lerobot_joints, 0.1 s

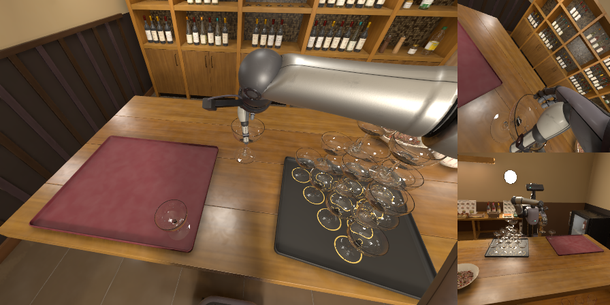R joints 140 25 66 100 -80 -67 66, 496 17 1213, 0 0 -100, 100 9 0, 81, tips 8 -9 103, 18 86 103, 3 89 102, -11 86 102. Torso joints 826. Base. Camera 131 9 1500, 68 9 -72, 13 -99 0
{"j1.pos": 140.3, "j2.pos": 25.4, "j3.pos": 65.7, "j4.pos": 100.1, "j5.pos": -79.5, "j6.pos": -66.9, "j7.pos": 66.0, "grip.pos": 100, "thumb_x.pos": 8.3, "thumb_y.pos": -8.7, "thumb_z.pos": 103.4, "index_x.pos": 17.9, "index_y.pos": 86.1, "index_z.pos": 103.2, "middle_x.pos": 3.0, "middle_y.pos": 88.7, "middle_z.pos": 102.3, "ring_x.pos": -11.3, "ring_y.pos": 85.9, "ring_z.pos": 102.1, "t1.pos": 826.1, "forward.pos": 0.0, "left.pos": 0.0, "turn_left.pos": 0.0}

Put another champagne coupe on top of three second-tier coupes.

{"j1.pos": 144.5, "j2.pos": 29.2, "j3.pos": 64.3, "j4.pos": 93.9, "j5.pos": -76.8, "j6.pos": -75.2, "j7.pos": 63.1, "grip.pos": 85, "thumb_x.pos": 8.0, "thumb_y.pos": 4.0, "thumb_z.pos": 106.0, "index_x.pos": 17.2, "index_y.pos": 81.3, "index_z.pos": 104.2, "middle_x.pos": 3.1, "middle_y.pos": 84.8, "middle_z.pos": 103.3, "ring_x.pos": -10.4, "ring_y.pos": 82.1, "ring_z.pos": 102.7, "t1.pos": 826.1, "forward.pos": -0.2, "left.pos": -0.1, "turn_left.pos": 0.0}
